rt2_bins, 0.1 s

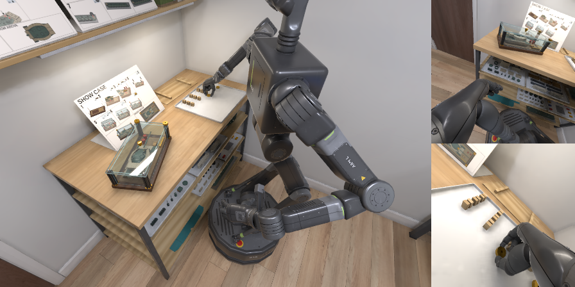R 201 -593 20, 3 -1 -100, 91 -42 3, 10, tips 15 29 124, 16 64 125, 7 43 70, -10 40 62, -21 39 56. L 152 257 55, -21 -72 -66, -97 9 21, 96, tips 15 12 123, 21 -106 124, 4 -106 125, -13 -107 122, -28 -104 102. Base. Camera 286 685 804, -8 -71 -70, -99 10 1

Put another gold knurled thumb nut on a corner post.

0 128 128 128 128 128 128 255 128 125 129 128 131 129 128 128 127 128 128 128 128 128 128 128 128 128 128 128 128 0 128 128 128 128 128 128 128 128 128 128 128 128 128 128 128 128 128 128
